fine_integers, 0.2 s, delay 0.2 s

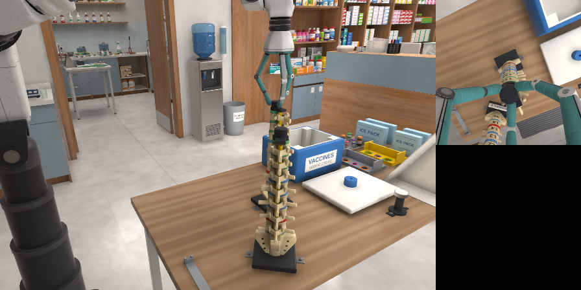R 697 -181 356, 0 0 -100, 58 -81 0, 24, tips 0 -18 199, 18 6 199, -12 13 199. Base. Camera 111 -860 566, 46 81 -36, 87 -50 -3
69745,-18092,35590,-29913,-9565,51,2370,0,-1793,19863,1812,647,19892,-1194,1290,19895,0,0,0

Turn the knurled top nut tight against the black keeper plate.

69755,-18036,35608,-31335,2022,-25,865,0,-606,19517,-250,598,19356,-265,-749,19254,-14,5,1
